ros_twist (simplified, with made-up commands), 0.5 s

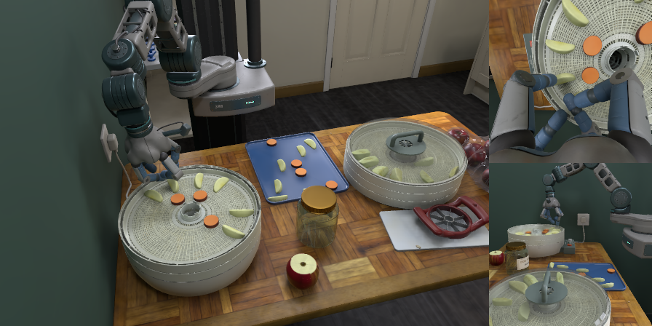R 575 -213 168, -9 12 -99, 68 -72 -15, 23, tips 0 -46 157, 21 0 125, 0 -4 146, -21 0 125. Base. Camera 1352 -114 772, -79 12 -60, 18 98 -5

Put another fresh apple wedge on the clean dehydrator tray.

twist: {linear: {x: -0.116, y: 0.206, z: -0.002}, angular: {x: 0.08, y: 0.01, z: -0.37}}
gripper: {position: 0.023}
thumb: {thumb_x: 0.000, thumb_y: 0.000, thumb_z: 0.000}
index: {index_x: 0.000, index_y: 0.000, index_z: 0.000}
middle: {middle_x: 0.000, middle_y: 0.000, middle_z: 0.000}
ring: {ring_x: 0.000, ring_y: 0.000, ring_z: 0.000}
cmd_vel: {linear: {x: 0.000, y: 0.000}, angular: {z: 0.000}}
